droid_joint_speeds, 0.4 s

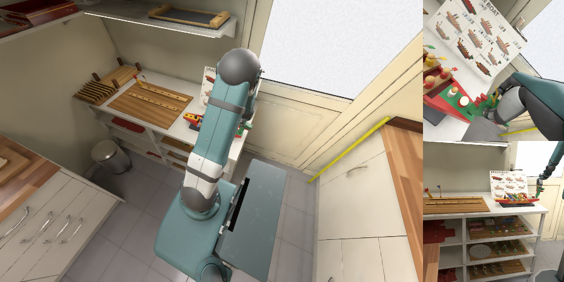R joints 92 32 118 -7 -3, 53 -528 979, -3 2 -100, 1 -100 -2, 11, tips 16 29 124, 16 64 125, 7 45 62. Torso joints 730. Base. Head -65 55. Camera -30 108 1671, 24 -52 -82, -91 -42 0

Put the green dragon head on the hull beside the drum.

[0.00, 0.05, -0.01, -0.04, -0.08, 1.00, 0.000, 0.000, 0.000, 0.000, 0.000, 0.000, 0.000, 0.000, 0.000, 0.000, 0.000, 0.000, 0.000, 0.00, 0.00]
